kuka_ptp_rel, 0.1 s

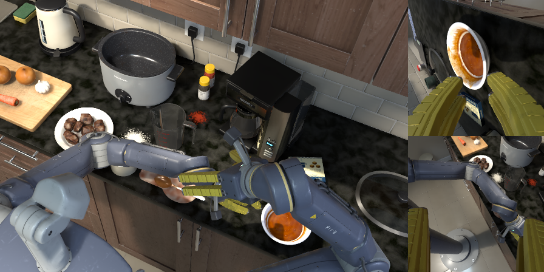R joints 93 48 -17 129 -93 118 2, 320 -194 523, 24 71 -66, 87 -46 -18, 110. L joints 62 3 -74 103 -153 71 -87, 520 -273 108, 26 -73 -63, -21 59 -78, 31. Camera -181 -391 1365, 55 24 -80, 45 -89 5

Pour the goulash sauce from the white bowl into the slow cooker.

L: PTP_REL {A1 -0.78, A2 -0.78, A3 -0.48, A4 -1.39, A5 -0.49, A6 -1.02, A7 -0.08}
L: GRIP(29.9)
